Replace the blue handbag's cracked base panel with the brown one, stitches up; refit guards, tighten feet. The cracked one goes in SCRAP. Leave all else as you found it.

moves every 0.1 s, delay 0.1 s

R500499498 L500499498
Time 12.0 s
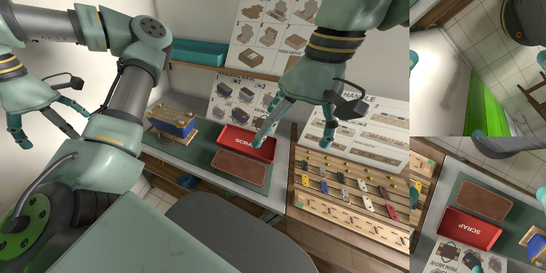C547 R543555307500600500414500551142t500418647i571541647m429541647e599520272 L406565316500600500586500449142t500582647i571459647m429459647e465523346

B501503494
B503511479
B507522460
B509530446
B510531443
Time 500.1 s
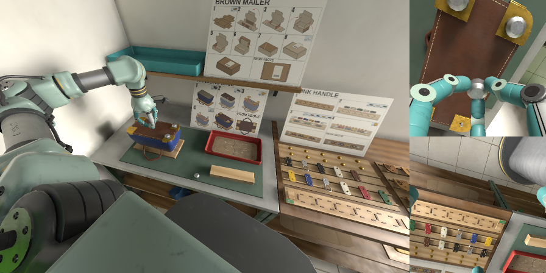C547 R611573251500600500414500551142t500418647i571541646m429541646e635540190 L434605372500600499566499425019t500517646i516491646m484491646e384547322

L457498537501444500500t500490496i488507494m512507494
L458498536500444501500t500490495i487507493m513507493
L461501533500447501500
L466506528500452501500
L475508520501463501500
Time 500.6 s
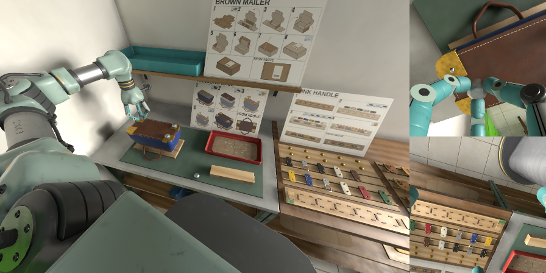C547 R611573251500600500414500551142t500418647i571541646m429541646e635540190 L417606387501600499600499498019t500516646i515491646m484491646e386546324

L486505511501477501500
L494502504t500492496i490507494m511506494
Lt500494498i492505496m509505496
hold
Lt500493497i491505496
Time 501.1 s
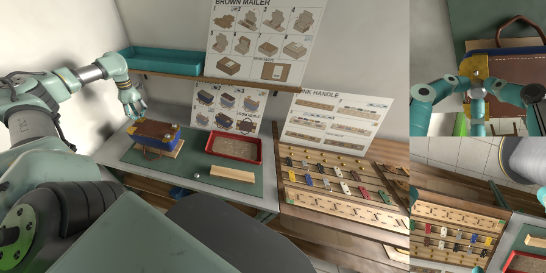C547 R611573251500600500414500551142t500418647i571541646m429541646e635540190 L413608391500600500598500518019t500517646i516491646m484491646e387546325

hold
hold
L501497499
hold
hold
L501498498
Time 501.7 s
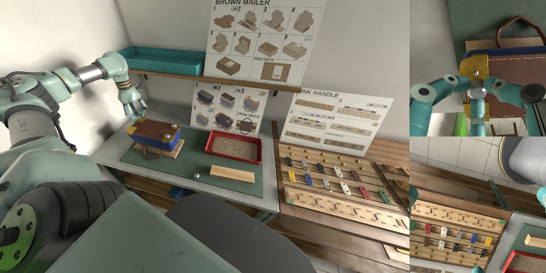C547 R611573251500600500414500551142t500418647i571541646m429541646e635540190 L413608391500600500598500518019t500517646i516491646m484491646e387546325

hold
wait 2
L500503502
L500507506500499500500
L500511507
L500511505
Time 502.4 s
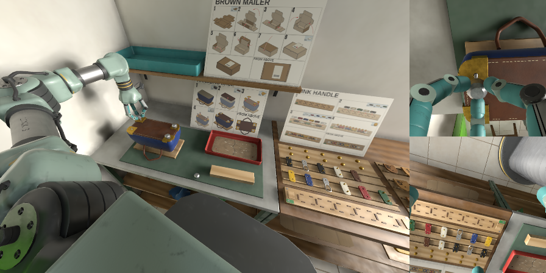C547 R611573251500600500414500551142t500418647i571541646m429541646e635540190 L413609392500600500598500518019t500517646i516491646m484491646e388546325

L501510501
L500507499
hold
hold
L500499499
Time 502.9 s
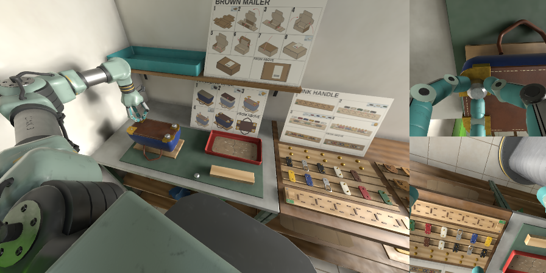C547 R611573251500600500414500551142t500418647i571541646m429541646e635540190 L413613393500600500598500519020t500517646i516491646m484491646e389547327

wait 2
L500499499500524499500i489505495m510507495
L500499499500549499500t500492496
L500499499500570499500m511507494
L500499499500578500500m512506494
L500499499500581500500e502501501
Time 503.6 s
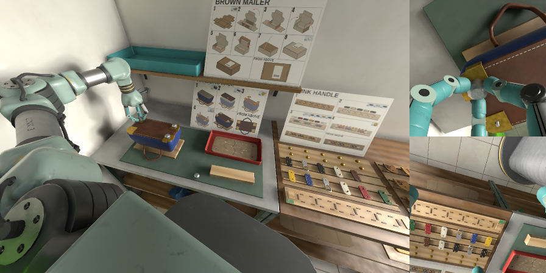C547 R611573251500600500414500551142t500418647i571541646m429541646e635540190 L414613393501600500596499470019t500517646i514490646m483492646e389548327

L500499499501582500500t500490496i489508494m514506493
L500499499501582500500t500489495i488509493m516506492
L500499499500582500500t500487494i486509492m517507491
L500499499500582500500
L500499499500582500500
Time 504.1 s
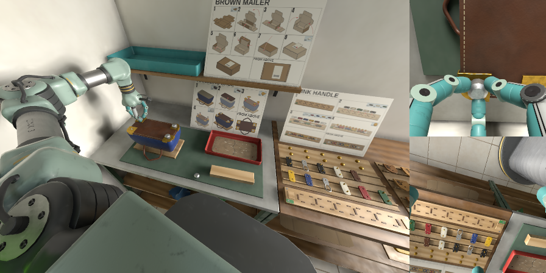C547 R611573251500600500414500551142t500418647i571541646m429541646e635540190 L414613393500600500517500401019t500517646i515491646m484492646e388549327

L500499500500581500500
L500499500500581500500e503500502
L501498500500581500500
L501498500500582500500
L501499500500582500500
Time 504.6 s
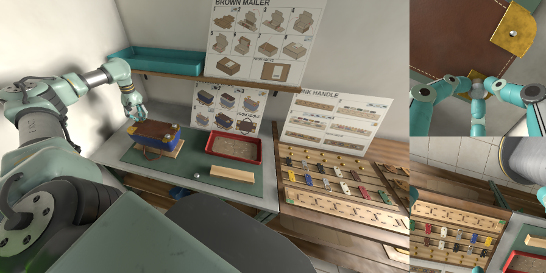C547 R611573251500600500414500551142t500418647i571541646m429541646e635540190 L413613393500600499420499440019t500517646i515491646m484492646e389550327

L501499500500582500500
L501498499501582500500
L501498499501582499500
L501499499500582499500e502501501
L501499499500582500500
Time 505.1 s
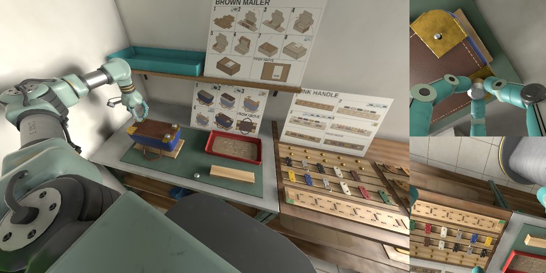C547 R611573251500600500414500551142t500418647i571541646m429541646e635540190 L413613393500600500416500555019t500517646i515491646m484492646e388552327

L501498499500582500500
L502498499500582500500
L501499499500581500500
L501499499500581500500
L501498499500581499500
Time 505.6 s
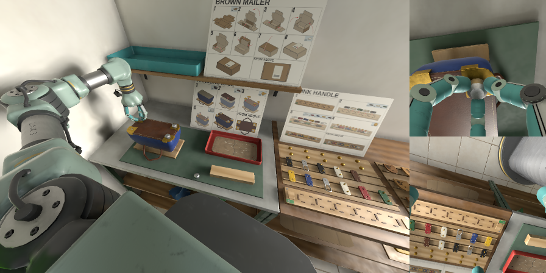C547 R611573251500600500414500551142t500418647i571541646m429541646e635540190 L413613393499600500500500600019t500516646i515491646m485491646e389552327

L501498498500578499500t500491496i489507494m512506494e502501501
L501498498500558500500t500497498i496503498m504502498
L500497498501530500500t500501500i501500500m499500500
L500498498501488500500t500502500i502499500m498499500
L499498498500454500500t500503500i502499500m498499500
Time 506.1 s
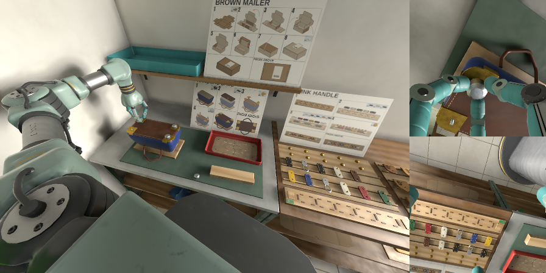C547 R611574251500600500414500551142t500418647i571541646m429541646e635540190 L414613393500600500570500571023t500518646i517490646m483490646e388553326

L499498498500431500500t500504500i503498500m497498500
L499498498500421500500t500506500i504497500m496498500
Re500501502 L500498499500419500500i503498500e502495502
L500498499500418500500
L500498499500417500500
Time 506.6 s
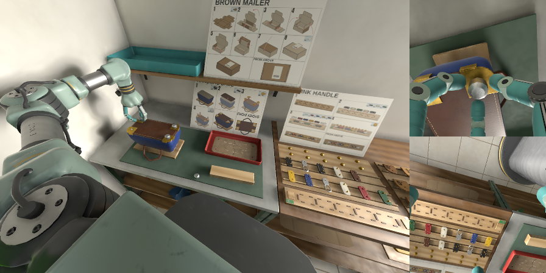C547 R611573251500600500414500551142t500418647i571541646m429541646e635540190 L413613392500600500489500599033t500525646i521487646m479488646e388553326

L500498499500417500500
L500499498500417500500
L500498499500417500500
L500498498500417500500
L500498499500417500500e503495502
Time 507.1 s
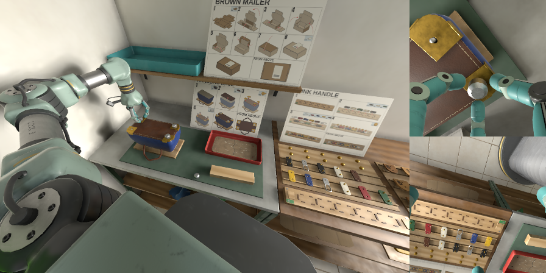C547 R611573251500600500414500551142t500418647i571541646m429541646e635540190 L413613393500600500406500534034t500525646i521487646m478488646e388551326

L500499499500417500500
L500498499500417500500
L500499499500417500500
L500499498500417500500
L500498498500417500500
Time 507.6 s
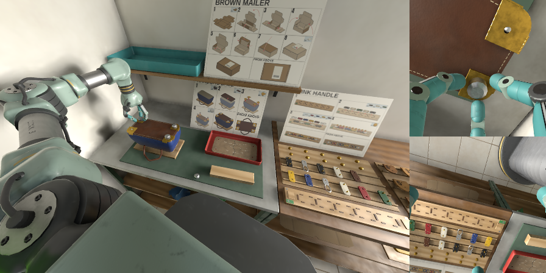C547 R611574251500600500414500551142t500418647i571541646m429541646e635541190 L413613393500600500429500430034t500525646i521487646m478488646e388550327

L500498498500417500500e503495502
L500498499500417500500
L500498499500417500500
L500498499500417500500
L500498498500418500500
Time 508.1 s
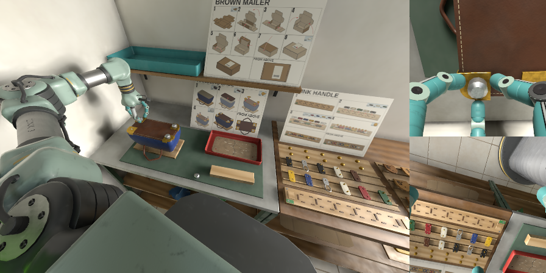C547 R611573251500600500414500551142t500418647i571541646m429541646e635540190 L413613393500600500533500405034t500525646i521487646m478488646e388549327

L500499498500418500500
L500499498500418500500t500496500i497502500m503501500e502494501
L500499499500417500500i496503500
L501498499500421500500t500496500
L501498499500442500500t500496500i496503500m503502500
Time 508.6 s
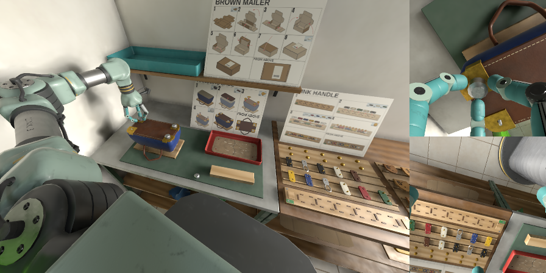C547 R611573251500600500414500551142t500418647i571541646m429541646e635540190 L413613392501600500600499498027t500521646i518489647m481489646e388547326

L501498499500466500500t500496500i496502500
Lt500496500i496502500m503502501
Lt500501500i500500499m503502501
Lt500498499i496502498m502501499
Lt500493496i490505495m508504495
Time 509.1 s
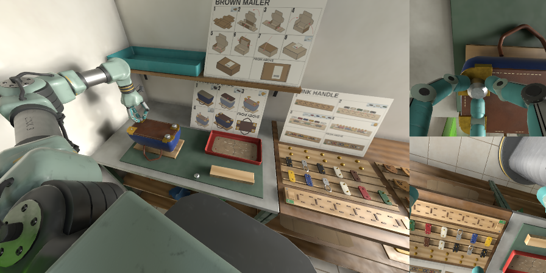C547 R611573251500600500414500551142t500418647i571541646m429541646e635540190 L413613393501600500596500528022t500519647i517491647m483490647e389547327

L500499498500513500500t500489496i487507494m511506494
L500498498501537500500m510506495
L500498498501561500500t500491496
L500498498501576500500t500492496
L500498498500581500500
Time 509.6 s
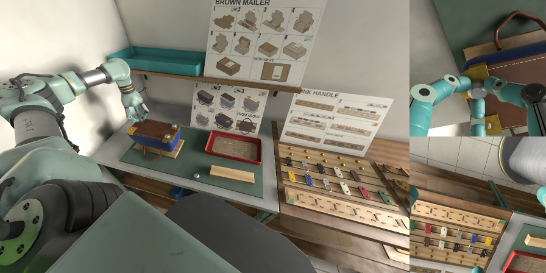C547 R611573251500600500414500551142t500418647i571541646m429541646e635540190 L413613392501600500599499489019t500517646i515491646m484491646e388548326

L499498498500582500500t500490496i488509494m512507494
L499498499500582500500t500489495i486510492m513508493e503500502
L500498499500583500500t500488494i484510491m515508492
L500498499500583500500m514508492
L500498499500583500500
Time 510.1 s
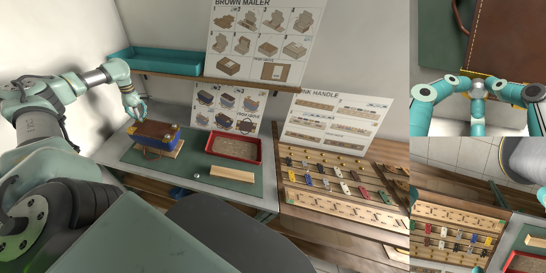C547 R611573251500600500414500551142t500418647i571541646m429541646e635540190 L413613392501600500534499406019t500517646i515491646m484491646e388549326

L500498499500583500500i485510491
L500498499501583500500
L500498499501583500500
L500498499501583500500
L500498499500583500500e503500502
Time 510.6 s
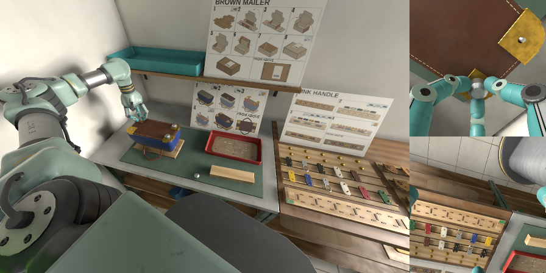C547 R611573251500600500414500551142t500418647i571541646m429541646e635540190 L413613393500600500430500428019t500517646i515491646m485491646e388550327

L500498499500583500500
L500498499500583500500
L500498499500583500500
L500498499500583500500
L500498499500583500500
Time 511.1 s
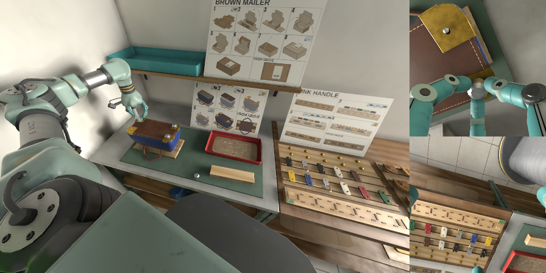C547 R611573251500600500414500551142t500418647i571541646m429541646e635540190 L413613393500600500405500532019t500517646i515491646m485491646e388551327

L500498499500583500500
L500498498500583500500e501501500
L500498498500583500500
L500498498500583500500
L500498498500583500500
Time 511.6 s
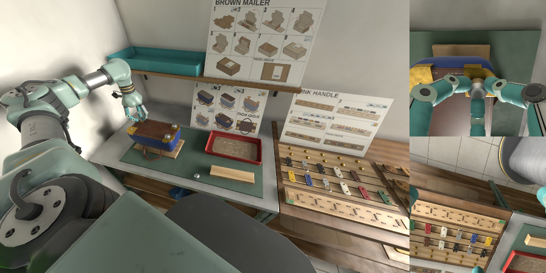C547 R611574251500600500414500551142t500418647i571541646m429541646e635541190 L413614392500600500487500599019t500517646i515491646m485491646e388552326

L500498498501583500500
L500498498500569499500t500494497i492505496m507504496
L500497499500546500500t500499500i499500500m501500500
L500497499500509500500t500501500i501499500m499499500
Re500501502 L500498499500471500500t500502500i502499500m498498500e502496502
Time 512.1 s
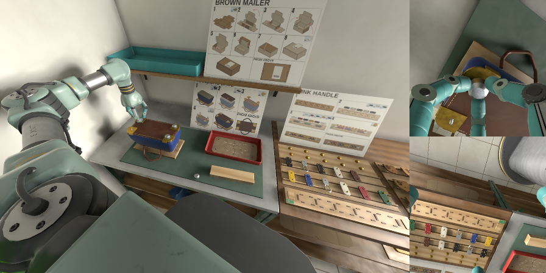C547 R611574251500600500414500551142t500418647i571541646m429541646e635541190 L413613393500600500572500570022t500519647i516490647m483491646e388554326

L500498498500441500500t500503500i503499500m497498500
L500498498500425500500t500505500i505497500m496498500
L501498499500419500500
L501499499500418500500
L501499499500417500500
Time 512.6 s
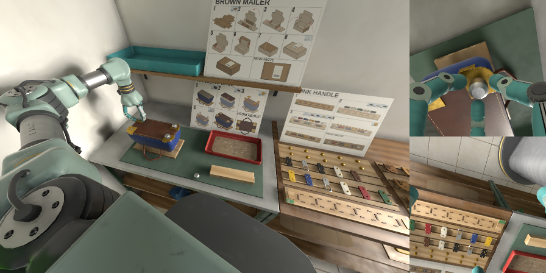C547 R611573251500600500414500551142t500418647i571541646m429541646e635540190 L413613393500600500489500599032t500524646i521488647m479488646e388552326

L500499499500417500500t500501500
L500498498500417500500e503496502
L500498498500417501500
L500498498500417501500
L500498499500417500500
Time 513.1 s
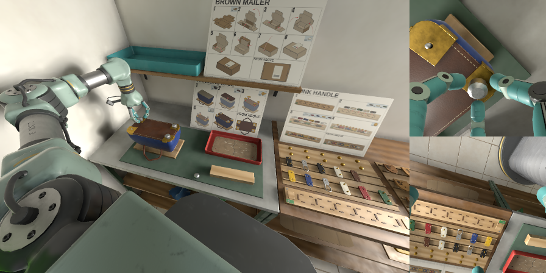C547 R611573251500600500414500551142t500418647i571541646m429541646e635540190 L413613392500600500410500544034t500525647i521487647m479488646e388551326

L500499499500417500500
L500498499500417500500e503496502
L500499499500417500500
L500498499500417500500
L500498499500418500500
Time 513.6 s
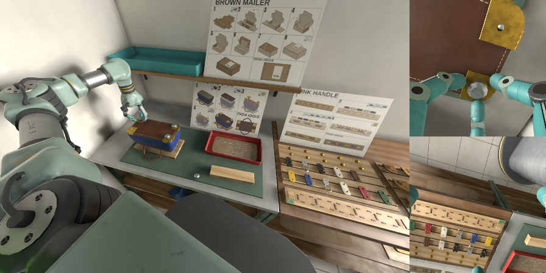C547 R611574251500600500414500551142t500418647i571541646m429541646e635540190 L413613393500600499429500429034t500525647i521487647m479488646e388550327

L500498499500418500500
L500498498500418500500e502495501
L500499498500417500500
L500498498500417500500
L500498499500417500500
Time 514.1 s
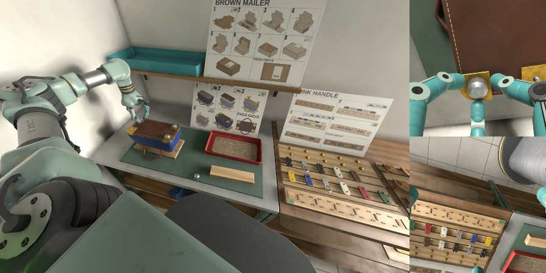C547 R611574251500600500414500551142t500418647i571541646m429541646e635541190 L413614392501600500521499402034t500525647i521487647m479488646e388550326

L500498499500417500500
L500499499500417500500
L501499499500417501500t500495500i496503500m503502500e503495501
L500499499500417501500
L500498498500431500500t500495500i496503500m504502500
